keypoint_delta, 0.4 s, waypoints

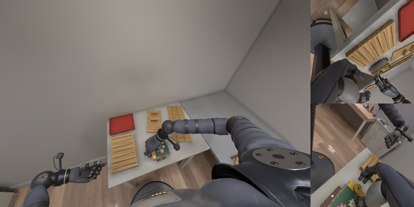R -10 684 216, 1 100 1, -86 1 -51, 36, tips 15 22 124, 24 72 125, 7 73 125, -10 41 66, -21 39 60. L -284 620 137, 93 -17 31, -16 -99 -6, 19, tips 15 -23 124, 15 -71 125, 7 -43 74, -10 -40 66, -21 -39 59. Base. Camera 771, 0 74 68, 100 0 0

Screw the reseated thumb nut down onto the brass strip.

R499500501464500523533499472t500501500i500500500m500500500r500500500l499501499 L500500500500504500499496499t500500500i500500500m500500500r500500500l500500500 B500500500
